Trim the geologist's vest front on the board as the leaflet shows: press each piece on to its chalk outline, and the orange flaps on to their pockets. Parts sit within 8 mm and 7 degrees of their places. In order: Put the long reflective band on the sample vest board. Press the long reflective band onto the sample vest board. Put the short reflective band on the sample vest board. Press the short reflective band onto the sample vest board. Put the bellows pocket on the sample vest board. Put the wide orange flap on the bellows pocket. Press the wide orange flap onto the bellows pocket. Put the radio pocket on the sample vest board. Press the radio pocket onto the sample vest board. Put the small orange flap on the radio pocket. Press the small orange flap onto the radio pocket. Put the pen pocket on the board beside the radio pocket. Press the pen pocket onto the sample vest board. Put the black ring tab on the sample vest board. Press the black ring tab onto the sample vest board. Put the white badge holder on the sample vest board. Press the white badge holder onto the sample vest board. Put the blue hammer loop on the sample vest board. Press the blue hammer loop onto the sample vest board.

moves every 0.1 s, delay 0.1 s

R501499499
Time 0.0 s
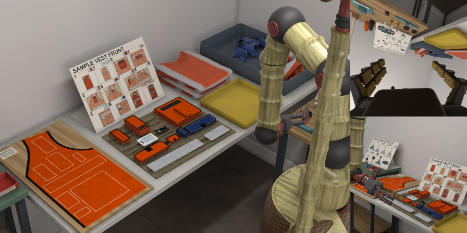C535 R607794691543530585411529535132e580669627

B502501500
B505502500
B511504500
B517506500
B523508500
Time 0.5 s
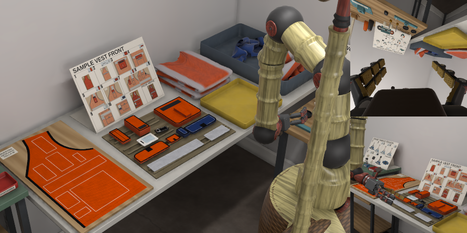C535 R604794692543530585411529535132e578669628

B527510500
R500498499 B532512500
B536514500
B539515499
B541516499
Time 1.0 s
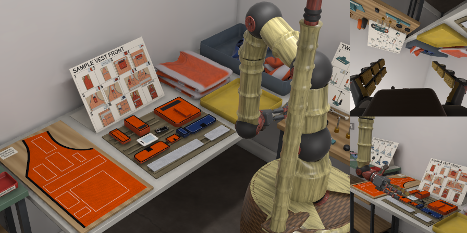C535 R589794700543530585411529535132e564669635

B544517500
B545517500
B545517500
B545517500
B544516500
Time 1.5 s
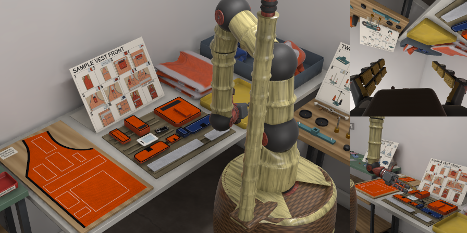C535 R567794711543530585411529535132e543669646

B541515499
B539514499
B536513500
B531512500
B526510500
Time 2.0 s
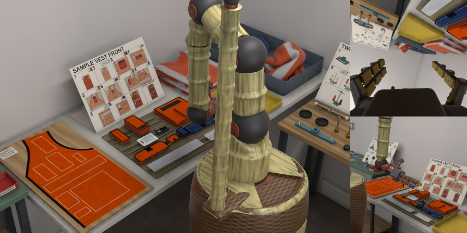C535 R547794720543530585411529535132e523669656

B522508500
B516506500
B510504500
B505502500
hold
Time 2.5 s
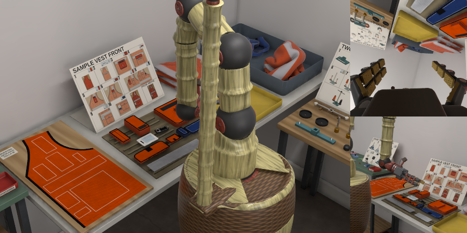C535 R539794724543530585411529535132e513669660

hold
hold
hold
R500497499498504499460
R499493497495510498460
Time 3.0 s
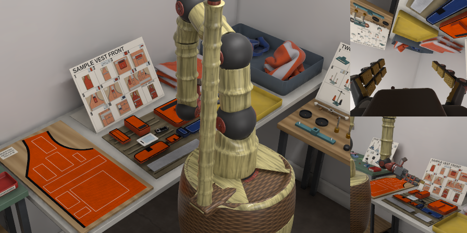C535 R539794724544530585411530535132e512669661

R497489495491516498460
R495487493487521499500
R491485490483525503500
R487485488481525508460
R485485486480523515460
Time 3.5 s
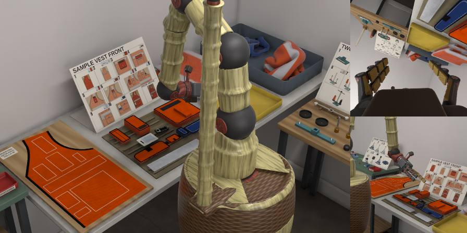C535 R536788721568545558427540556114e509659655

R484485484481521520460
R481485484483517525464
R479487483486513529500
R477487483491510532500
R476487483495507533500
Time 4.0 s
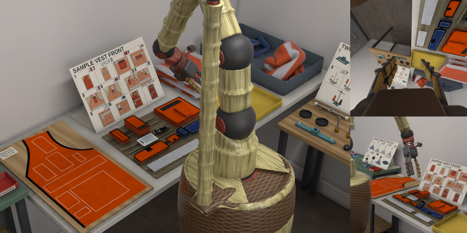C535 R526782713554582520431530566068e521644646

R475488482499505534500
R474489481501504534500
R471489479501504532500
R469490477499505527500
R470492478493504514500
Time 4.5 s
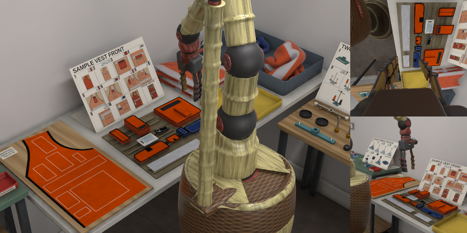C535 R512777703502599516432490572064e537633627

R473494480487502501500
R478497484487500496500
R485498488492500497500
R494499491
R500498494
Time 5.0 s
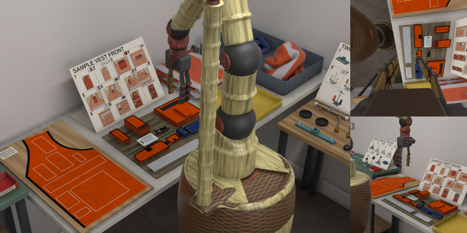C535 R500776695501600501434500575064e535633627

hold
hold
hold
hold
hold
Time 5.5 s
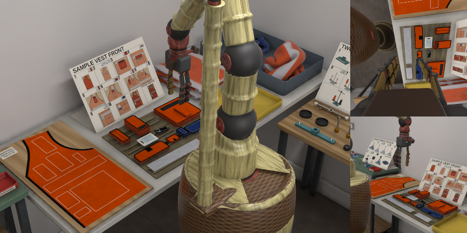C535 R500776694500600500434500575064e535633627

R501498499
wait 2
R501498500
hold
R501500500
R501504499e498505504
